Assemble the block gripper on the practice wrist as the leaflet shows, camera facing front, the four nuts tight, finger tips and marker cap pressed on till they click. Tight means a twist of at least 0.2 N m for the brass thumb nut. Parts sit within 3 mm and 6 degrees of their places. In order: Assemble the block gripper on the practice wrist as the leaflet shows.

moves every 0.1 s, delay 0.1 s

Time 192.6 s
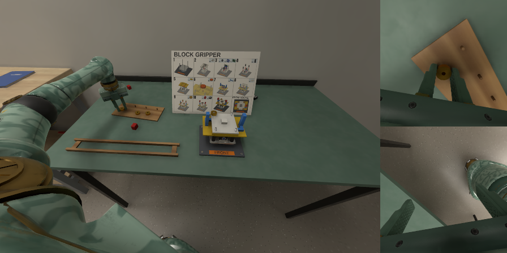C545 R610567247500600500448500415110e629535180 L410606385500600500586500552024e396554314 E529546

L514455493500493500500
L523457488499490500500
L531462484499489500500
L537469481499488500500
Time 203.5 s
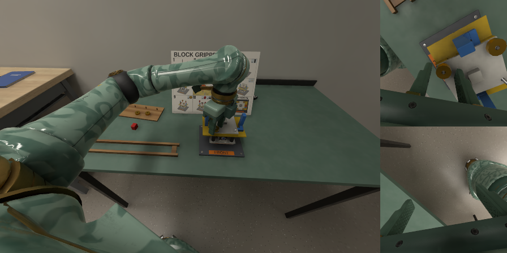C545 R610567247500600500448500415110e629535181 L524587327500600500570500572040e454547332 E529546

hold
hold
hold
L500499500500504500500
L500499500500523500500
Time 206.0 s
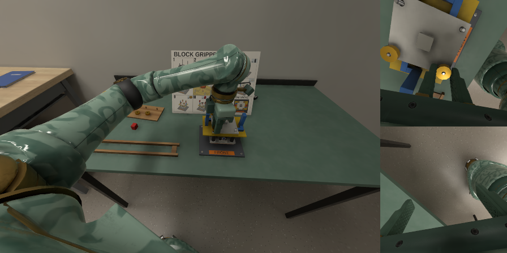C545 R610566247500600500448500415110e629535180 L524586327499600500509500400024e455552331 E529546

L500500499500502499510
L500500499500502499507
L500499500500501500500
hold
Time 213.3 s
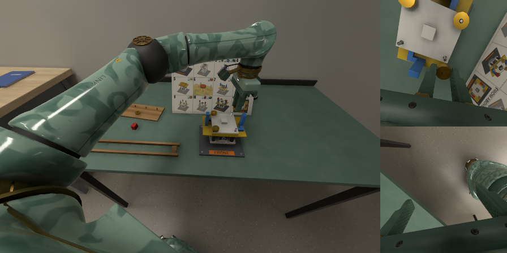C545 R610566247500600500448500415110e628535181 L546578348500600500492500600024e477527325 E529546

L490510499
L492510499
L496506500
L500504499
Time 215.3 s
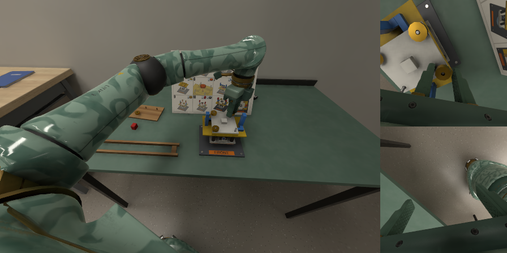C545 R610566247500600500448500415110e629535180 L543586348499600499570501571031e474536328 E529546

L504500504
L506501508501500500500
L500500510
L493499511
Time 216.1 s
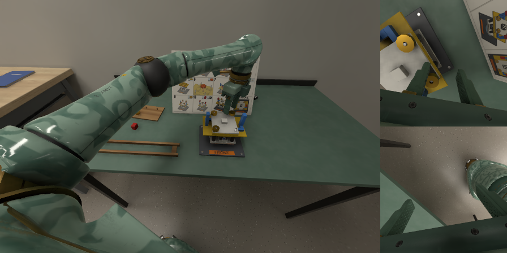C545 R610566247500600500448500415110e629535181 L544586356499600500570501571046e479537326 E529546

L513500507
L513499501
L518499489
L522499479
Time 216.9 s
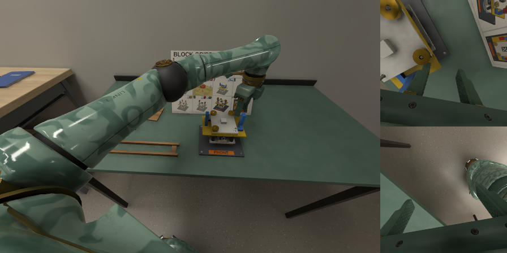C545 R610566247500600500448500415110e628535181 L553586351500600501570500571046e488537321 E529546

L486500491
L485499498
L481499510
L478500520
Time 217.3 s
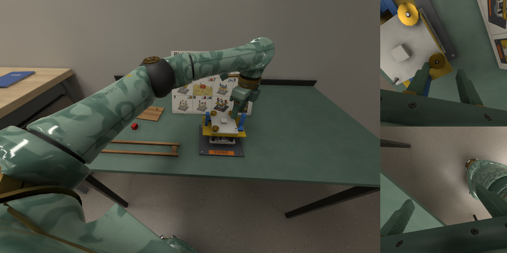C545 R610567247500600500448500415110e628536181 L547586349500600500570500571047e478537326 E529546

L484499521
L494500516
L506499515
L512499513
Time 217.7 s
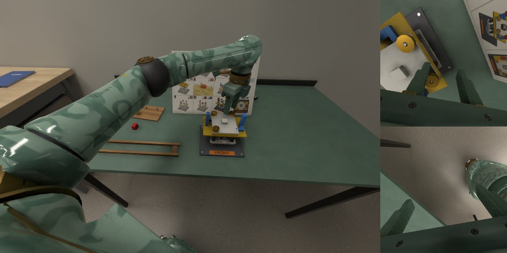C545 R610567247500600500448500415110e629535181 L544586356499600499570501571047e479537326 E529546

L514499507
L513499501
L517499490
L521499480
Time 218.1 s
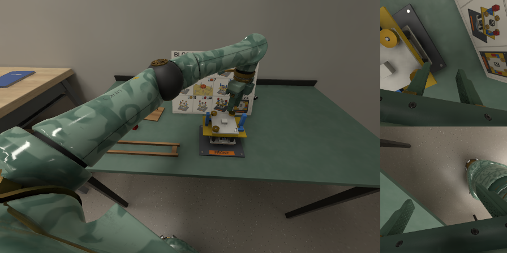C545 R610567247500600500448500415110e629535180 L549586358499600500570501571045e487537321 E529546

L517499477
L505499482
L493499485
L487499487
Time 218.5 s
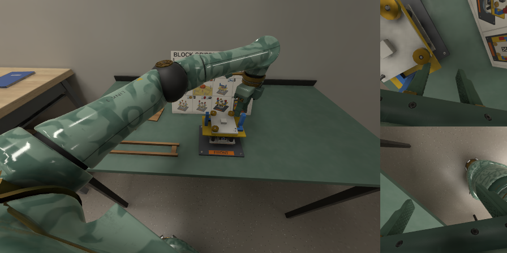C545 R610567247500600500448500415110e628535181 L553586350500600501570500571046e486537322 E529546

L486499491
L485500498
L481500510
L478500520
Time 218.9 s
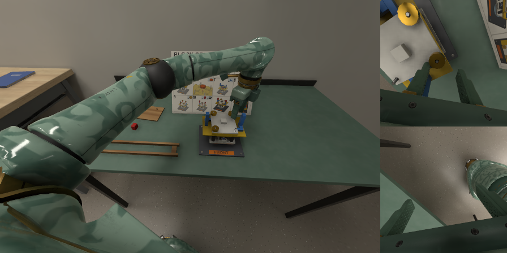C545 R610567247500600500448500415110e628535181 L547587349500600500570500571047e478538326 E529546

L484499521
L495499516
L506499515
L512499513
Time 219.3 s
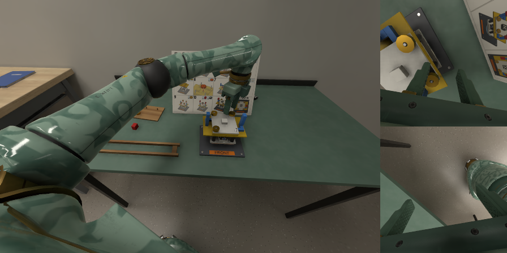C545 R610567247500600500448500415110e629535180 L544587356499600499570501571046e479538326 E529546

L513499507
L513499501
L517499490
L522499480
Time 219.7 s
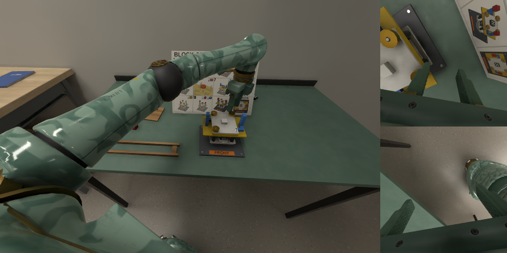C545 R610567247500600500448500415110e629535180 L549586358499600500570501571044e487538321 E529546

L518499477
L505499481
L493499485
L488499483e477497512
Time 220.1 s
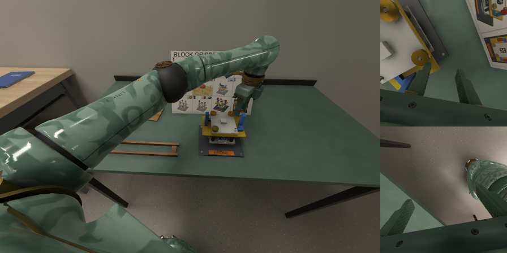C545 R610567247500600500448500415110e628535180 L553586351500600501571499571042e486538321 E529546

L484499485
L481498491
L479499499
L479500502499500501494
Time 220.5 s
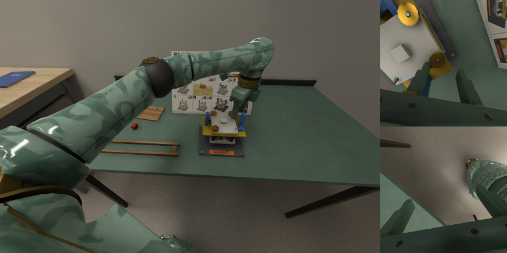C545 R610567247500600500448500415110e629535181 L547586348500600501570499571046e477537326 E529546

L485500501499500501500
hold
hold
L500499500500500500460
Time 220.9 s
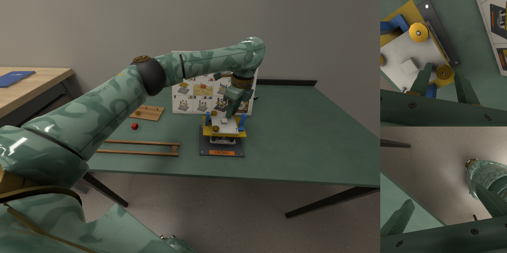C545 R610567247500600500448500415110e628535181 L543586348500600500570500571040e474537328 E529546

hold
hold
hold
L500499500500504500500
L500499500500522500500
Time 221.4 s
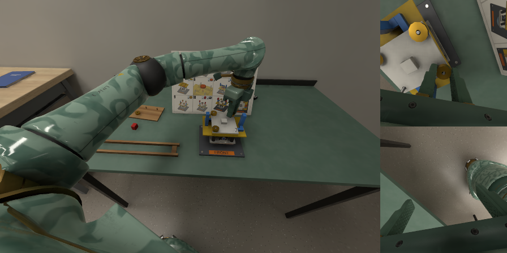C545 R610567247500600500448500415110e629535181 L543587348500600500571500570024e474537328 E529546

L500499500500544500500
L500499500500555500500
L500499500501557500500
L500499499501556500500
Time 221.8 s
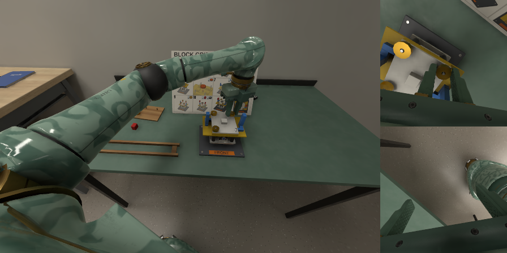C545 R610567247500600500448500415110e629535180 L543586348499600500600501507025e475542327 E529546

L500499499500555500500
L500500500500556499500
L500500500500556499500
L499500499500557500500
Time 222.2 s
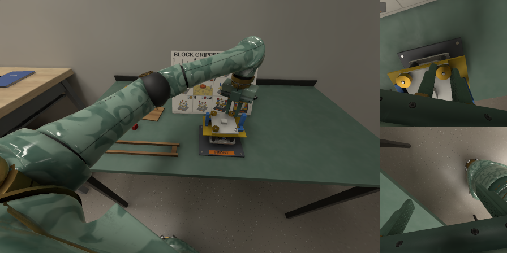C545 R610567247500600500448500415110e629535181 L543586348500600500574500433025e476547327 E529546

L499500499500552500500
L499500500500533500500
L499500500500513500500
hold
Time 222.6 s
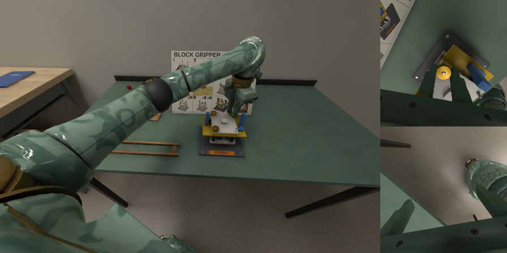C545 R610567247500600500448500415110e629535181 L543586348499600500534500406024e477550326 E529546

hold
L499500500500515500500
L499500500500527500500
L499500500500521500500
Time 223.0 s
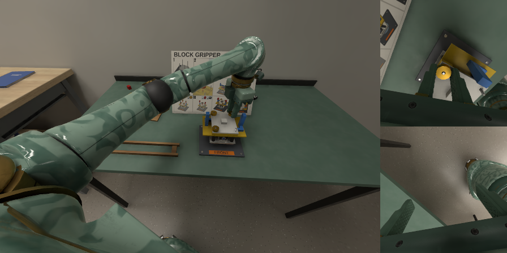C545 R610567247500600500448500415110e629535181 L543586348499600499515500401025e478551326 E529546

L500500500500509500500
hold
hold
L500500500500500500510
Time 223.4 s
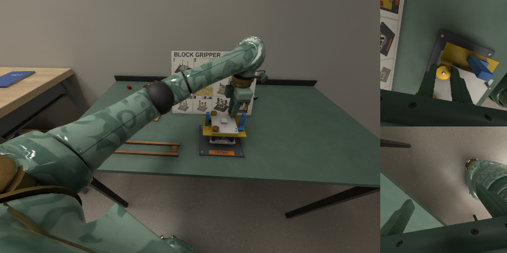C545 R610567247500600500448500415110e629535181 L543586348499600499507499400024e478551325 E529546

L499500500500500500506
hold
hold
L500497499
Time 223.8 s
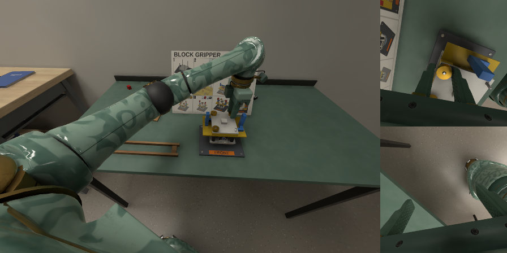C545 R610567247500600500448500415110e629535181 L543586348499600499507499400030e478552325 E529546

L500489499
L497481500500499500500
L480479505500495500500
L461482510500490500508
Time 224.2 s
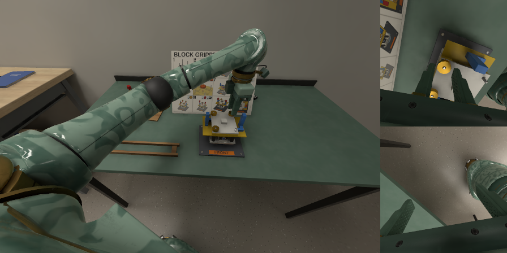C545 R610567247500600500448500415110e628535181 L540580349499600500510500401030e475547327 E529546

L449487514500488499500
L446492514500487500500
L447496514500487501500
L446498514499487501500
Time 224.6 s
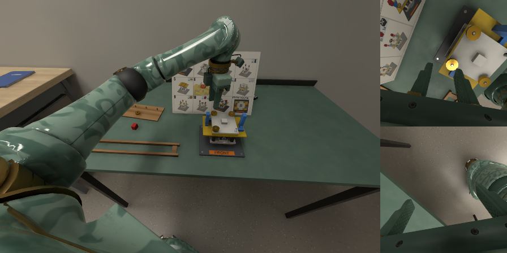C545 R610567247500600500448500415110e629535180 L521577354500600500526500403038e459545332 E529546

L445500514499487500500
L446501514499487500500
L446503513499487500500
L447505513500488501500
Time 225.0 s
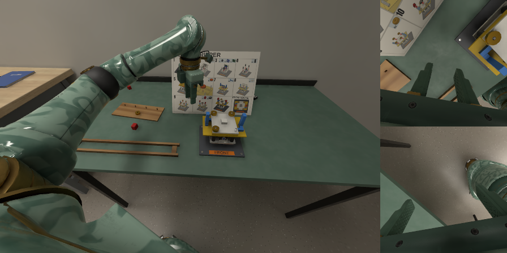C545 R610567247500600500448500415110e629535180 L496577361500600499546499411038e433545332 E529546

L446506514500488501500
L447508514500487500500
L448509513500487500500
L448511513500488501500
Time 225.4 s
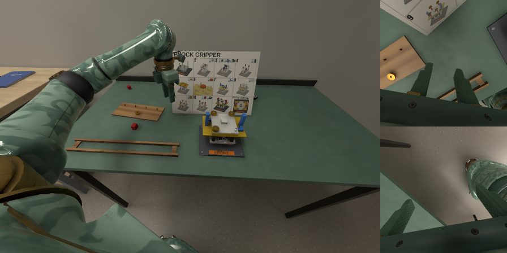C545 R610567247500600500448500415110e629535180 L473581367500600500562499421038e416546327 E529546

L449513513500488501500
L450516513500487500500
L451519513500487500500
L452521513500488500500
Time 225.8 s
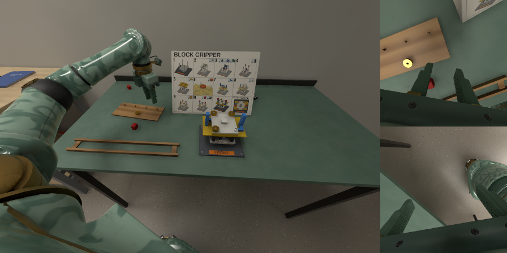C545 R610567247500600500448500415110e629535181 L452588373500600499575499434038e405549321 E529546

L454526512500488500500
L458530510500487501500
L468528508500487501500
L479523505501489500500
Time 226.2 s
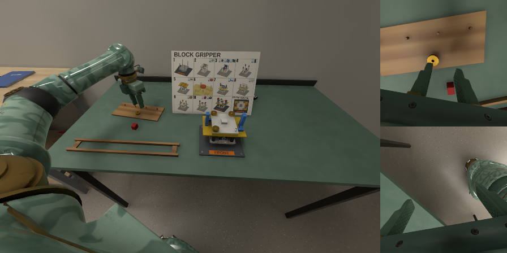C545 R610567247500600500448500415110e629535180 L435600377500600498586499449038e398552316 E529546

L489513502501493500500
L497504500
hold
hold
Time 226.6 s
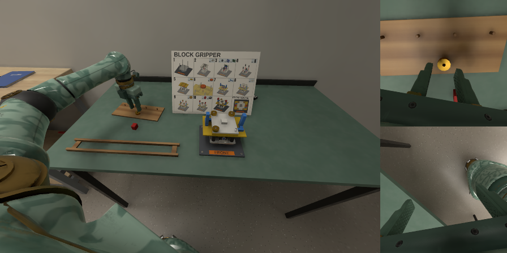C545 R610567247500600500448500415110e629535181 L432603378500600499589500455038e397552315 E529546

L501510500
L501520501
L500519500
L500511500500500500461
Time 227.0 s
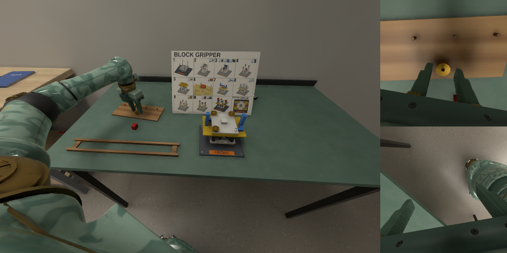C545 R610567247500600500448500415110e629535180 L432609378500600499589500455038e398555315 E529546

L500504499
hold
hold
L500499500
L500493500
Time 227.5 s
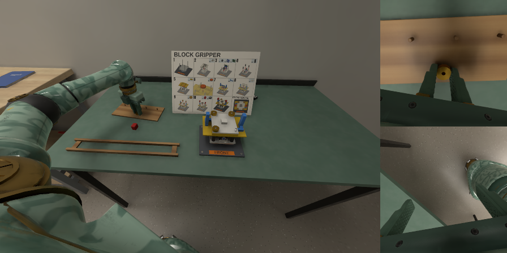C545 R610567247500600500448500415110e629535181 L432610378500600499589500455023e398555315 E529546

L501484499500498500500
L508468496500488500500
L517457492500477500500
L527456487500471500500
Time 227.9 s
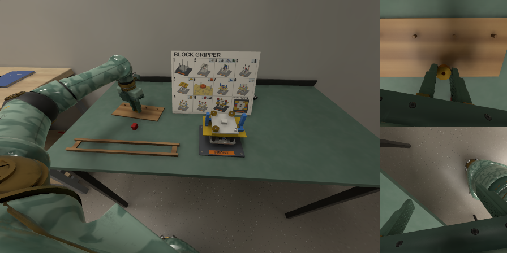C545 R610567247500600500448500415110e629535181 L435601377500600499594500466023e398551315 E529546

L535462483500470500500
L541469482499471500500
L544473480499471500500
L546477479499470500500
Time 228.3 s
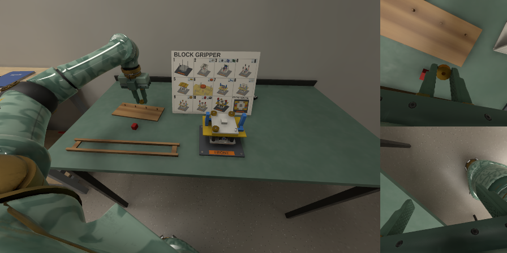C545 R610567247500600500448500415110e629535181 L450586370500600500600500509023e402546319 E529546

L547481478499470500500
L549484478499470500500
L549486478500471500500
L549488477500471500500
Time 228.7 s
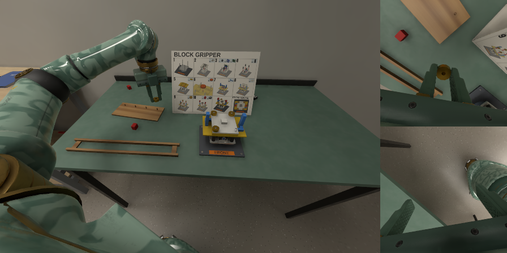C545 R610567247500600500448500415110e629535181 L470578361499600499586501551023e412540325 E529546

L549489477500470499500
L549491477500470499500
L549492477500470499500
L549494477500471500500
